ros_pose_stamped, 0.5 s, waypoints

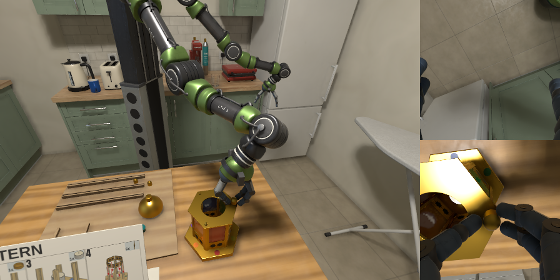R 547 -566 1021, 0 1 -100, 89 47 1, 17, tips 0 -17 145, 12 15 146, -12 18 146. L 568 399 953, 0 0 -100, -100 0 0, 126, tips 0 75 145, 12 -74 147, -12 -74 147. Base. Camera 601 -964 1484, -26 80 -54, 95 31 1
right_pose: {position: {x: 0.5468, y: -0.5663, z: 1.0215}, orientation: {x: 0.517, y: 0.856, z: 0.004, w: 0.001}}
right_gripper: {position: 0.0169}
right_thumb: {thumb_x: 0.0000, thumb_y: -0.0175, thumb_z: 0.1446}
right_index: {index_x: 0.0115, index_y: 0.0152, index_z: 0.1459}
right_middle: {middle_x: -0.0115, middle_y: 0.0178, middle_z: 0.1461}
left_pose: {position: {x: 0.5682, y: 0.3985, z: 0.9529}, orientation: {x: -0.707, y: 0.708, z: 0.001, w: 0.000}}
left_gripper: {position: 0.1261}
left_thumb: {thumb_x: 0.0000, thumb_y: 0.0752, thumb_z: 0.1454}
left_index: {index_x: 0.0115, index_y: -0.0741, index_z: 0.1465}
left_middle: {middle_x: -0.0115, middle_y: -0.0741, middle_z: 0.1465}
base: {forward: 0.0000, left: 0.0000, turn_left: 0.000}

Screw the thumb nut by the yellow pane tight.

right_pose: {position: {x: 0.5468, y: -0.5663, z: 1.0235}, orientation: {x: -0.110, y: 0.994, z: 0.003, w: -0.001}}
right_gripper: {position: 0.0193}
right_thumb: {thumb_x: 0.0000, thumb_y: -0.0174, thumb_z: 0.1456}
right_index: {index_x: 0.0115, index_y: 0.0160, index_z: 0.1468}
right_middle: {middle_x: -0.0115, middle_y: 0.0179, middle_z: 0.1461}
left_pose: {position: {x: 0.5675, y: 0.3995, z: 0.9529}, orientation: {x: -0.707, y: 0.708, z: 0.001, w: 0.000}}
base: {forward: -0.0003, left: -0.0003, turn_left: 0.001}
